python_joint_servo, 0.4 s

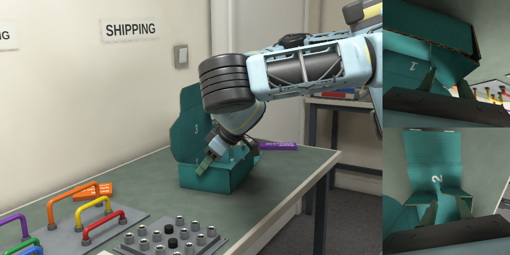R joints 105 22 -103 80 96 -81 -44, 501 -121 879, -17 -3 -98, -97 -19 18, 43. L joints 104 28 -112 110 36 -69 103, 520 93 870, 60 -3 -80, -2 100 -6, 47. Torso joints 460. Base. Camera 104 1054 1265, 41 -87 -26, -91 -42 -4
right.servo_j([1.836, 0.391, -1.805, 1.403, 1.680, -1.415, -0.764])
right.gripper.move(0.043)
left.servo_j([1.808, 0.481, -1.959, 1.914, 0.623, -1.199, 1.800])
left.gripper.move(0.047)
torso.move(0.460)
base.move(0.000, 0.000, 0.000)

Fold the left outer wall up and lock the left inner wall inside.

right.servo_j([1.834, 0.383, -1.805, 1.392, 1.683, -1.416, -0.765])
right.gripper.move(0.044)
left.servo_j([1.791, 0.486, -1.995, 1.875, 0.625, -1.200, 1.782])
left.gripper.move(0.008)
torso.move(0.457)
